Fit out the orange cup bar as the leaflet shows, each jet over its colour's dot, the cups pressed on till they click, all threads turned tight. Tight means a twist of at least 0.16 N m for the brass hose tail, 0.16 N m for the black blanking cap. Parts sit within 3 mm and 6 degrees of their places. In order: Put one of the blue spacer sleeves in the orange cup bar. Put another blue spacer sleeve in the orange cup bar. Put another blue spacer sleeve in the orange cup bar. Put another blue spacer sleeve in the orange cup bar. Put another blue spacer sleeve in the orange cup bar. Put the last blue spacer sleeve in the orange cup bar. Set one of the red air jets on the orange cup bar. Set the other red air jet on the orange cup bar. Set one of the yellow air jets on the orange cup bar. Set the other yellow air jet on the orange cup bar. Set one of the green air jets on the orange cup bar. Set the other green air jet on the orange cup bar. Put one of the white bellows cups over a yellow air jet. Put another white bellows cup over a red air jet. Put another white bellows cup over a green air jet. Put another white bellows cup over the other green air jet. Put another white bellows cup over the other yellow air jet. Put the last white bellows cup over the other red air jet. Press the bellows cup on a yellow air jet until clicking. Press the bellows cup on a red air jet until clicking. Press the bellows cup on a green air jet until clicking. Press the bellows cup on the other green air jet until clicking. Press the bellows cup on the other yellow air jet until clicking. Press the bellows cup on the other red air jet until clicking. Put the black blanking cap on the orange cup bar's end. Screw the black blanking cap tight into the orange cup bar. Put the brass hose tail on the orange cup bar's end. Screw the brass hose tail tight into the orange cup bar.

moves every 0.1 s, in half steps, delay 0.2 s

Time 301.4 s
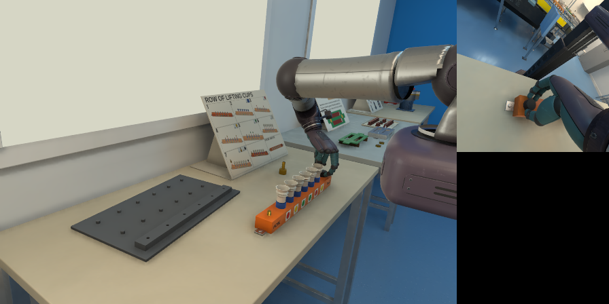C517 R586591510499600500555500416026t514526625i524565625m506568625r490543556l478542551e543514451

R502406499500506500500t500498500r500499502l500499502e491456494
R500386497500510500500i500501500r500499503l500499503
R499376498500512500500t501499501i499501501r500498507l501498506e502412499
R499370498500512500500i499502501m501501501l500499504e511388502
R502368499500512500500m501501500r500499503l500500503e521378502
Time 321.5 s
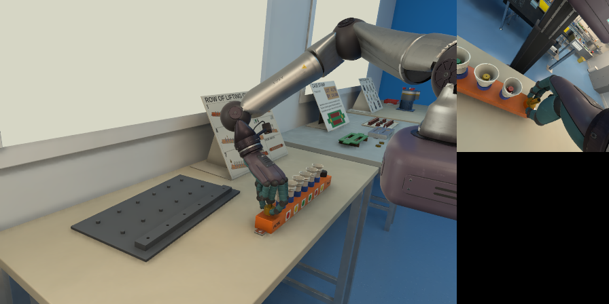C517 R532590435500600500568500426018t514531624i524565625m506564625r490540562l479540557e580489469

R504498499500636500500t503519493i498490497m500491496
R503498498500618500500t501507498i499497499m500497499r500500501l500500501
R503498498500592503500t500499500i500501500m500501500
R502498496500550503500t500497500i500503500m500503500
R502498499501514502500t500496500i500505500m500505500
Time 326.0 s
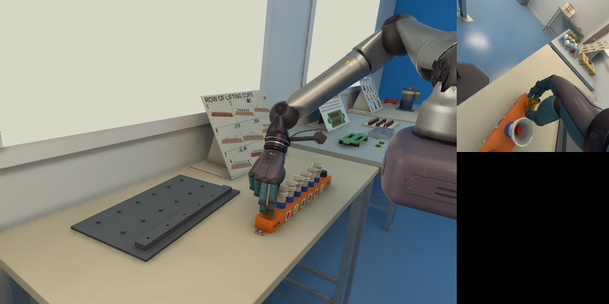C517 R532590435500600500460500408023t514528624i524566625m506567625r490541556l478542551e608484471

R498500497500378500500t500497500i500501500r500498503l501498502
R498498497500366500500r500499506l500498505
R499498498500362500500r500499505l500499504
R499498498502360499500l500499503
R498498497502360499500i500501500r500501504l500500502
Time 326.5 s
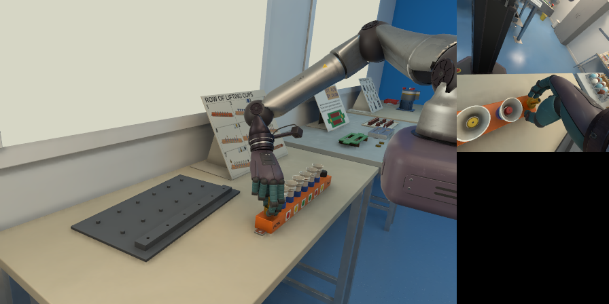C517 R532590435499600500530500405031t514524624i523570625m506570626r490540560l479540554e595489472

R498498497502360499500
R499498496500360497500r500501503l500500502e404488466
R502498496502360499500r500500502
R503498498502372499500t501504500i500496500m500494500l501500503
R503498498502394499500
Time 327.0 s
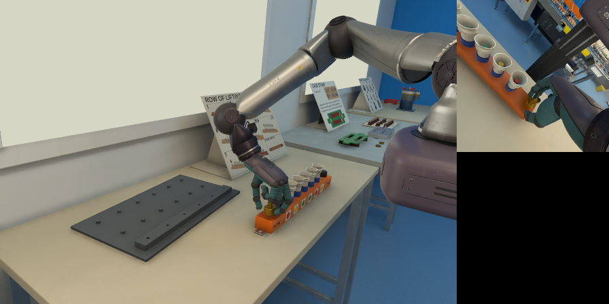C517 R532590434499600499596501474032t514524624i523571625m506570626r490541565l478539557e572488467

Rt500504500i500496500m500494499
R500498500502492499500t500503500i500495500m500500499
R500498503500548500500t500503500i500501500e515518511
R500500503500594500500t500504500i500501500
R501500502500622500500t500504500
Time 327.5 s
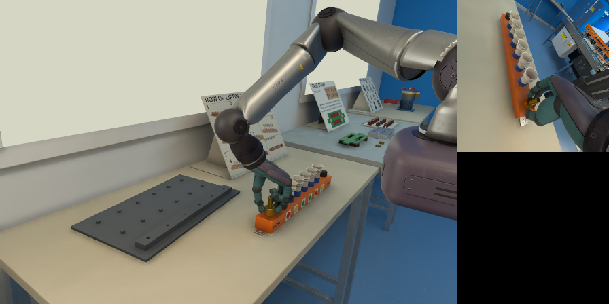C517 R532590434500600500597500525023t515528624i524567626m506567625r490540566l479539560e563484462

R503500500500634500500t501504499i500495499m500497499l500500499
R504498502500638500500t502514496i499490498m499492498r500500497l500500498e589522534
R504498502500638500500t504524491i498486496m499488496l500500497
R504498502498640501500t504527489i498486496m499488495r500500497
R506498501498640501500t505527489i498486495m500488495r500500497l501500497
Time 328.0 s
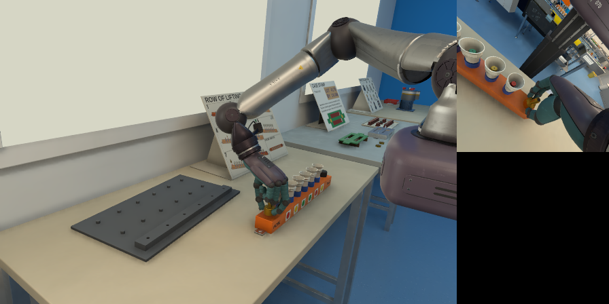C517 R532590434500600500581500442020t514531624i524566625m506565625r490540565l479539558e574489468

R506498501498640501500i498485496
R506498498500640500500r500500497l501501498
R506498498500628500500t502514496i499493498m500494498r500500499l500500499
R505498496498608501500t501500500i500500499m499500500r500500501l500500501
R505498496498564501500t500498500i500502500m499502500
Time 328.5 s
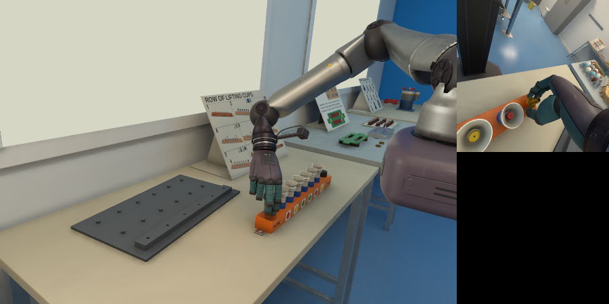C517 R532590435500600501495501400018t513532624i524565626m506564624r491540561l479540555e598488472

R503498498498508501500t501496500i500504500m500504500
R500498497500452500500t501497500i500504500m500504500r500500501l500500501
R499500498501406502500i500502500
R499500498501380502500t501497500i500501500m500501500r500500502l500500501
R499498498500366500500t501497500l500500502
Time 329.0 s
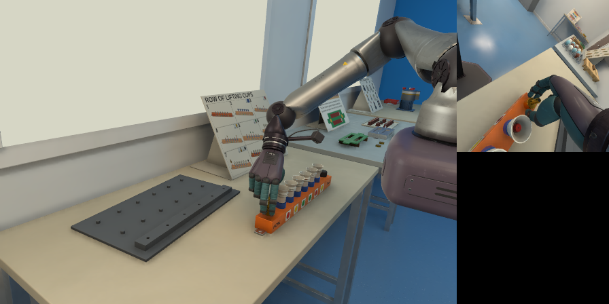C517 R532590435500600500475500403027t513527624i524570625m506569625r491540562l479540556e607486471

R499498498500362500500t501497500m501500500r500500502
R498498497502360499500r499500502l500500502
R498498497502360499500t501499500e386502476
R498498497502360499500
R499498496502362499500l500499501
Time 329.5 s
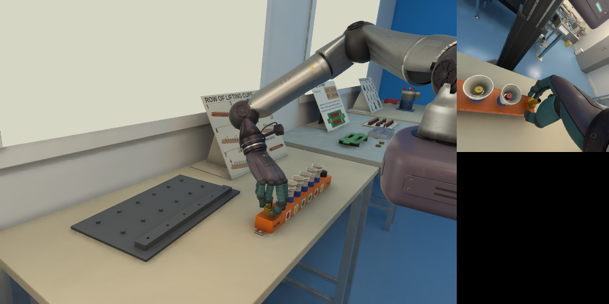C517 R532590435499600500565500424031t514524624i524570625m506570625r490540565l479540559e585490471

R502498496502362499500
R502498496502374499500t500504500i499495500m500496500
R502498496502394499500
R502498499502426499500t500504500i500495500m500496500
Rt500504500i500501500m500501500
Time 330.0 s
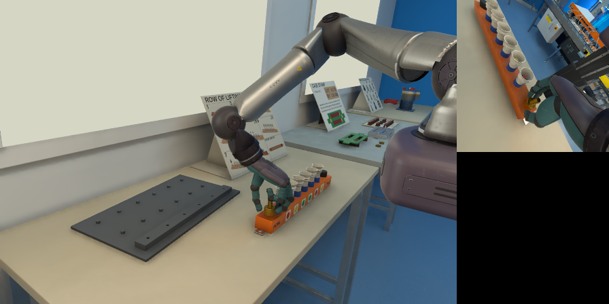C517 R532590434500600499599500511028t515525624i524568625m506568625r490540566l478539560e566487464

R500498500500484500500i500501500
Rt500503500
Rt500504500
R504500499t500500499i500498500
R504500499500504500500t501508498i499494499m500495499r500501499l501501498
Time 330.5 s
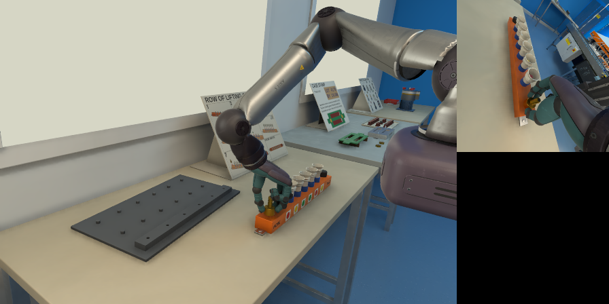C517 R531590434500600500594500535023t515530624i524568626m506569625r490540566l478539560e562484461

R503500500500522500500t501512496i499492498m500494498r500500497e508514507
R503500500500548500500t501512497i499494498l501500497
R501500502500582500500t501514496i499493498m499494498r500500497l501500497
R501498502500610500500t502517495i499493498m499493498r500500497
R501498502500628500500t503518494i499492498m499493497r500500497l500500498e565528532
R503498500500636500500t503519494i499491497m500492497r500500497l500500498
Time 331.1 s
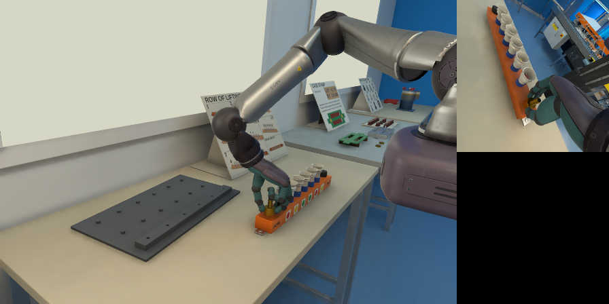C517 R532590434500600500600500505020t515531624i524565625m506566625r490540562l479539556e564486463

R503498500500638500500l500500498
R503498500500638500500t502520493i498490497m500491497r500501497l500501498
R504498499498638501500t503523492i498489497m500490497l500501498
R504498499498638501500t502521493i498490498m499491497l500501498
R504498499498638501500t502519494i499491498m499492498r500501499e630492509
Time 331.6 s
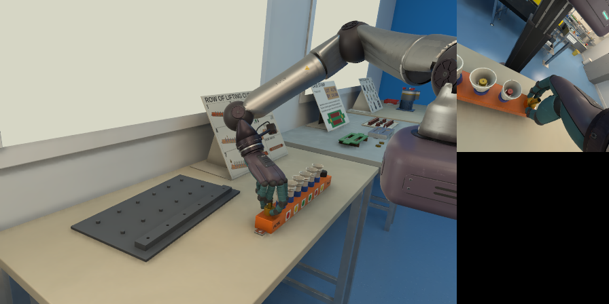C517 R532590435500600500560500420019t515531624i524565625m506566624r490540558l478540553e581490470

R503498498500636500500t502515495i499493498m500494498
R502498496500616500500t501505499i500498499m501498499
R500498497500588500500t500499500i500501500m501501500r500499501l500500501
R500498497501534502500t500497500i500503500m500503500
R499500498501480502500t501496500i500505500m500504500
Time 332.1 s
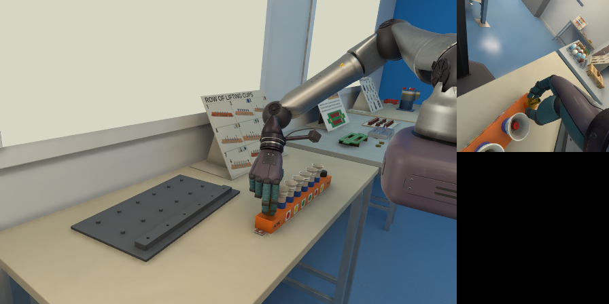C517 R532590435500600500471500404021t514530624i524565625m507567625r490541557l478541551e606487471

R500500500501426502500
R500500500500390500500t500497500i500502500m500501500
R499500498500370500500r500500503l500500502
R498498497499364498500t500498500r500500504l501498505
R498498497499362498500t500498500r500499504
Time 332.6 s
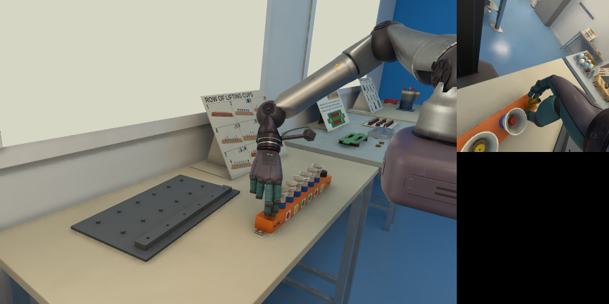C517 R532590435499600500511500401030t515525624i524570625m507570625r490540558l478541553e598490472

R499498498502360499500r500501504l500500503
R499498498502360499500r500501504l500500502
R500498497502360499500e398490468
R500498497502360499500r500500502
R500498497502364499500t500504500i500495500m500496500l501500501
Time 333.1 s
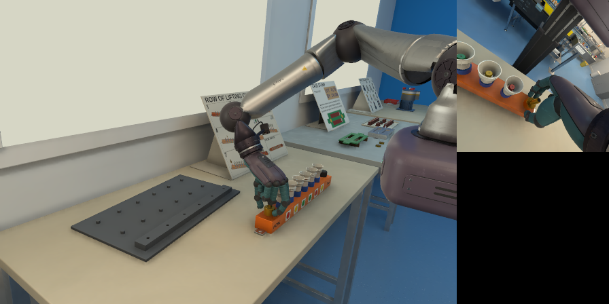C517 R532590434499600500584501446031t515524624i524570625m507570625r490541565l478539558e578490469

R500498497502382499500
R502498496502412499500t500504500i500495500m500496500
R502498499502466499500t500504500i499500500e488494494
R500498500500520500500m500501500
R500500503500574500500t500504500
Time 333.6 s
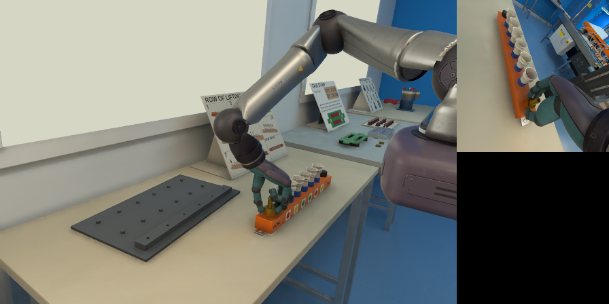C517 R532590434500600500596500527024t515528624i524567626m507567625r490541566l479539559e563486463

R501500502500610500500t501503499i500495499m499497499
R501500502500630500500t502513496i499490497m499491497r500500498l500500498
R504498502500632500500t503523492i498486496m499487496r500500497e585524535
R502498503500608500500t504526490i498486496m500488495l500500497
R501498502500580500500t504526490i498486496r500500497
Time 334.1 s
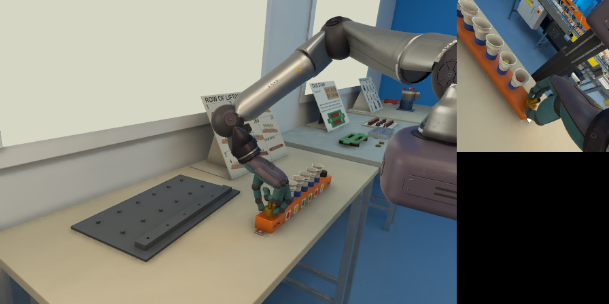C517 R532590434500600500595500468020t514531624i524566625m506565625r490541565l479539558e569489466

R503498500500558500500i498486496m500488496r500500497l501501498
R503498500500550500500m499488495l501501498
R503498500498548501500i498485495r500500497l500501498
R503498500498550501500
R504498499501576502500r499500497l500500498
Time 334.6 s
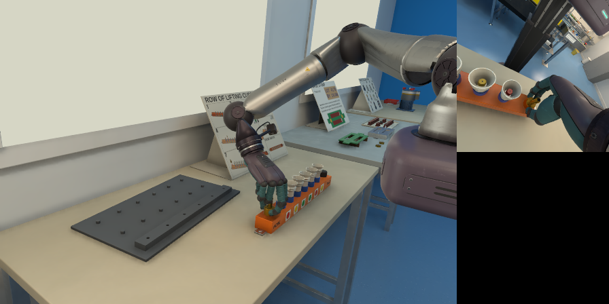C517 R532591435500600500564500423018t514532624i524565625m506564625r491541561l479540555e582491470

R504498499501604502500
R504498499501626502500r500501498l500501498
R504498499498632501500t503520493i498489497m500491497r500501499
R503498498498616501500t501507498i499496499m500497499r500500501l500500501
R503498498498588501500t500499500i500501500m500501500
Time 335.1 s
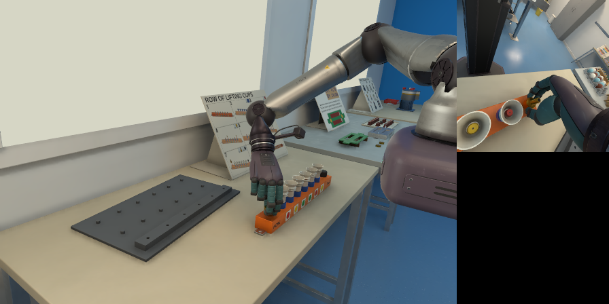C517 R532591435500600500494500400018t514531624i524565625m505564625r490541557l478541552e602489472

R503498498500534500500t500497500i500503500m500503500
R502498499500480500500t501496500i500505500m500505500
R499498498501426502500t501494500i500505500m500505500r500500502l501499502
R499500498500390500500t501495500i500502500m501504500r500500504l501499504
R499500498500370500500m501501500
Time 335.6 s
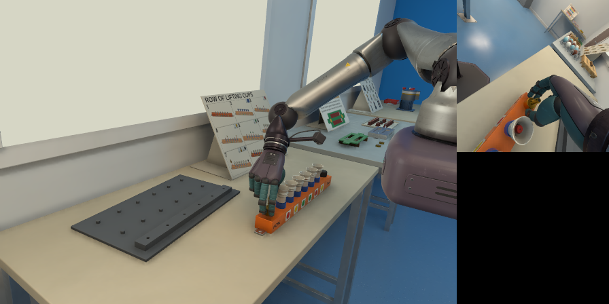C517 R532590435500600500469500405027t514527624i524569625m505569625r490541559l478541553e609487471

R498498497500364500500r500500502l500499504
R498498497500362500500r500500502l500500502
R498498497502360499500r500500502l500500502e377504478
R499498496502360499500r500500502
R499498496502360499500r500500502
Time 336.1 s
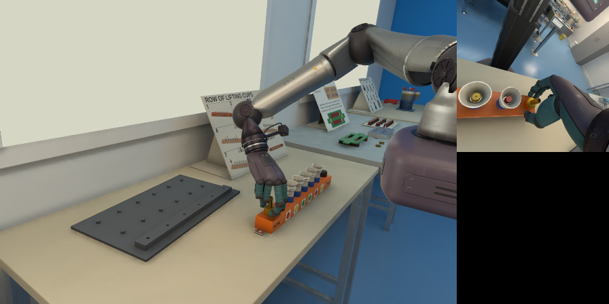C517 R532590435499600500557500418032t515523624i524570625m506571625r490540563l479539558e588491471

R500498497502360499500
R500498497502364499500t500504500i500495500m500496500
R503498498502384499500e442480471
R503498498502408499500i500495500m500496500
R502498499502444499500t500503500i499500499m500501500
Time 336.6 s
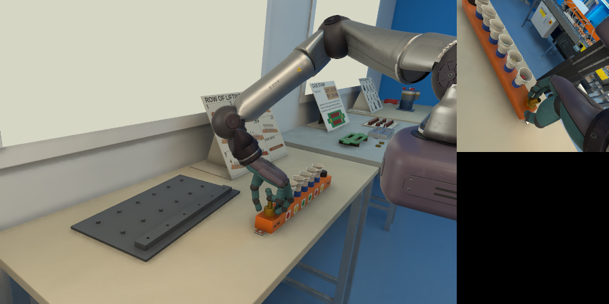C517 R532590434499600499600501503029t515525624i524568626m506569625r490540566l479539559e568488465

Ri499501500
Rt500503500
R502500499500498500500t500503500
Rt500503500
Rt501503499i500497499m500498499
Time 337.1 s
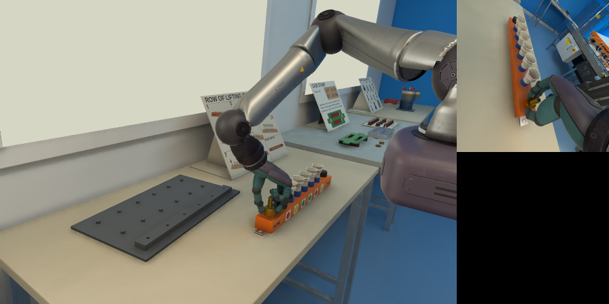C517 R532590434500600500594500535024t515529624i523568626m506569625r490540566l479539559e562486462

R503500500500512500500t501512497i500492498m500494498r500500498l500500498
R503500500500534500500t501511497r500500497l501500497
R503498500500566500500t501511497
R503498500500598500500t502514496i499493499m499495499r500500497l501501497e542524524
R501498502500622500500t503517495i498492498m499493498r500500497
R503498500500634500500t503518494i498491497l500500498
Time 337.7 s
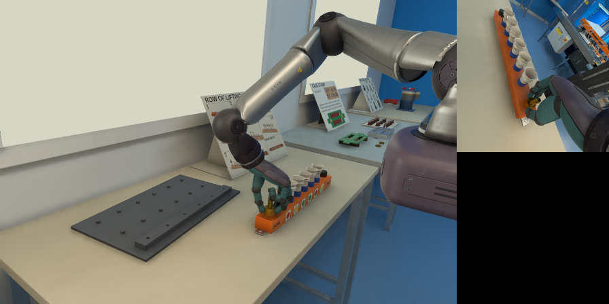C517 R532590434500600500599500513020t514531624i524565625m507567624r490540563l479539556e564487463

R503500500498638501500t503520494i498490497m500491497r500500497l500500498e595524535
R503498500498638501500t503521493i498489497m500491497l500500498
R503498500498638501500t503524491i498488496m500489496r500501497l500501498
R504498499500638500500l500501498
R503500498500638500500t504525491i498487496
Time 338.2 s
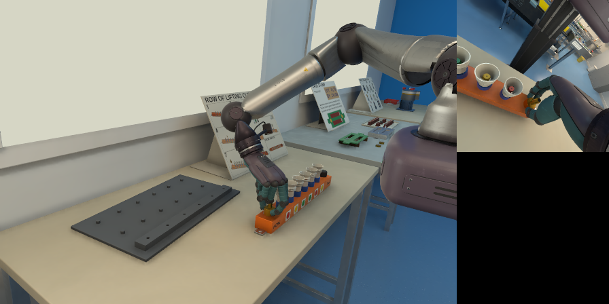C517 R532590435500600500567500426019t515531624i524565625m506566624r490540559l479540553e580491470

R503498498500638500500t504525490r499501499l500501499
R503498498498626501500t502513496i499494498m500494498r500501500
R503498498498604501500t500501500i500501500m500501500r500500501l500500501
Rt500498500i500502500m500502500
R500498497500508500500t500496500i500504500m500504500r500499500
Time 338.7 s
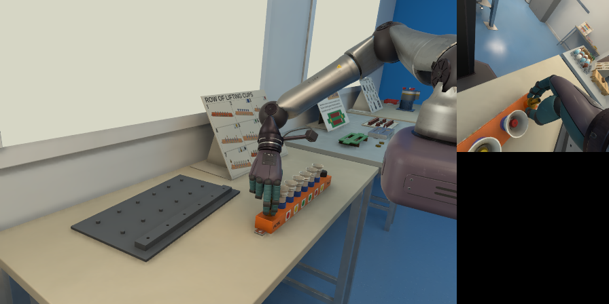C517 R532591435500600500477500403019t514531624i524564625m506566625r490542557l478542551e604489472

R499500498501452502500i500504500
R497500500501406502500
R498500501500378500500t501497500m500499500r500500502l500500502
R497498500500366500500i499501500m500500501r500499504l500500503
R499498498502362499500l501498505
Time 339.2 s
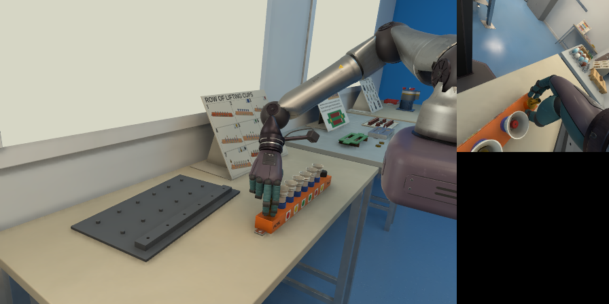C517 R532591435499600500491500400028t514526624i524569625m507570625r490541557l478541552e605489472

R499498496502360499500t500498500m500501500r500500506l500499503e379508484
R499498496502360499500r500501504
R498498497500360497500r500501503l500500502
R500498497500360497500r500500502
R500498497502360499500l501499502
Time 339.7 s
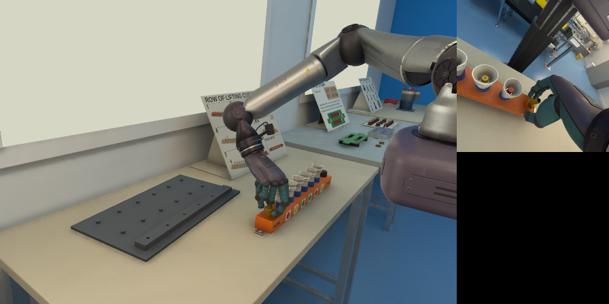C517 R532591434499600500584501446032t515523624i523570625m507570625r491541565l478540557e577491469

R502498496502372499500t500504500i500496500m500496500
R500498497502394499500e452478475
Rt500504500i500496500m500496500
R500500500500492500500t500503500i501500500m500496500
R501500502500548500500t500503500i500501500m500501500
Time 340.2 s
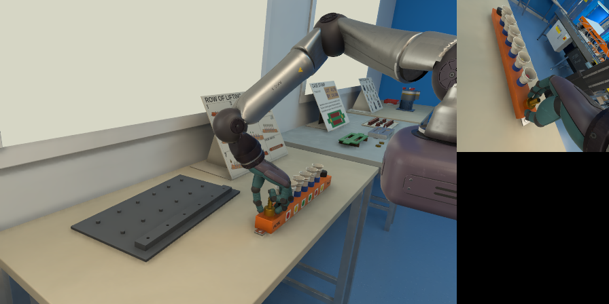C517 R532591434500600500597500524026t515527624i524568625m506567625r491540566l479539559e565487464

R501500502500594500500t500503500i500501500m500501500
R501500502500622500500t500503500
R501498502500634500500i500497499m500498499e576530533
R504498502500638500500t502513496i499492498m499492497r499500498l500500498
R504498502500640500500t503523492i498487497m499488496r500500497
